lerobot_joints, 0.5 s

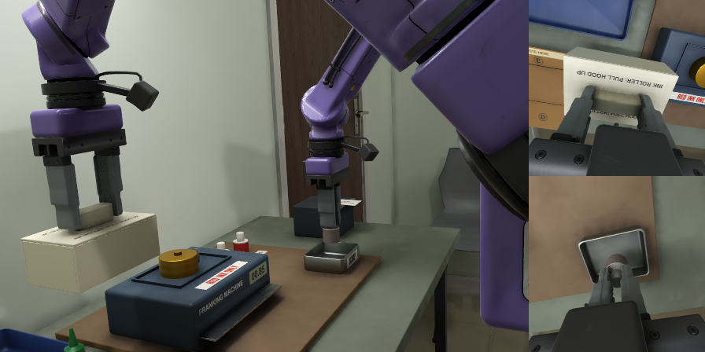R joints 151 13 -6 114 -3 -43 11, 456 -322 900, 0 0 -100, 0 -100 0, 14. L joints 141 12 29 83 -6 -80 53, 558 151 1024, 0 0 -100, 3 -100 0, 55. Torso joints 713. Base. Camera 77 563 1154, 50 -85 -17, -87 -49 -7
{"right_j1.pos": 150.8, "right_j2.pos": 12.9, "right_j3.pos": -5.9, "right_j4.pos": 113.5, "right_j5.pos": -2.9, "right_j6.pos": -42.6, "right_j7.pos": 10.8, "right_grip.pos": 15, "left_j1.pos": 141.0, "left_j2.pos": 11.8, "left_j3.pos": 28.8, "left_j4.pos": 82.9, "left_j5.pos": -5.5, "left_j6.pos": -80.1, "left_j7.pos": 52.9, "left_grip.pos": 58, "t1.pos": 712.5, "forward.pos": 0.0, "left.pos": 0.0, "turn_left.pos": 0.0}

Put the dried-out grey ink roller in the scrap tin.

{"right_j1.pos": 145.1, "right_j2.pos": 13.0, "right_j3.pos": -5.6, "right_j4.pos": 112.7, "right_j5.pos": -4.8, "right_j6.pos": -36.8, "right_j7.pos": 9.5, "right_grip.pos": 0, "left_j1.pos": 141.1, "left_j2.pos": 11.9, "left_j3.pos": 28.8, "left_j4.pos": 83.0, "left_j5.pos": -5.5, "left_j6.pos": -80.2, "left_j7.pos": 52.9, "left_grip.pos": 48, "t1.pos": 712.6, "forward.pos": 0.0, "left.pos": 0.0, "turn_left.pos": 0.0}
